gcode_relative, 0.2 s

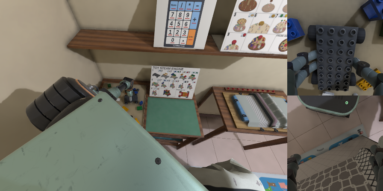R 104 -330 697, 0 0 -100, 97 26 0, 126, tips 0 -75 146, 12 74 147, -12 74 147. L 414 517 835, 0 0 -100, -64 -77 0, 60, tips 0 38 145, 12 -38 147, -12 -38 147. Base. Head 44 56. Camera 103 50 1695, 40 39 -83, 69 -72 0

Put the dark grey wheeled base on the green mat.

T2 G91 G1 X-0.2 Y0.2 Z1.4 A0.0 B0.0 C0.0 S43.6
T2 M100 (thumb) 0.0 -7.4 -1.3
T2 M100 (index) 0.0 6.3 -1.0
T2 M100 (middle) 0.0 5.8 -1.0
